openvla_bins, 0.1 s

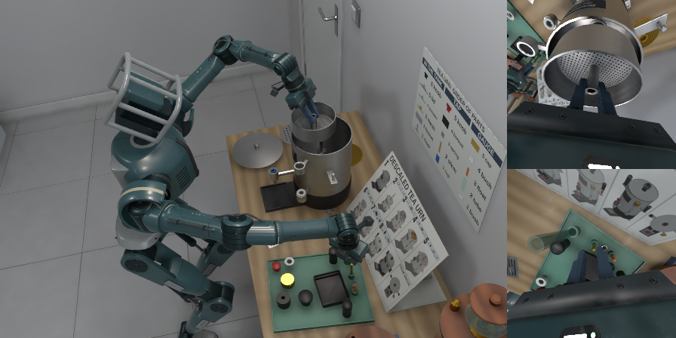R 303 279 1528, 23 57 79, 76 41 -51, 20. L 202 -174 1648, 49 75 44, 52 -66 54, 21. Base. Camera 1432, -11 -69 -71

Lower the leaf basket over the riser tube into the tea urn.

128 128 128 128 128 128 47 128 128 128 128 128 128 24 128 128 128
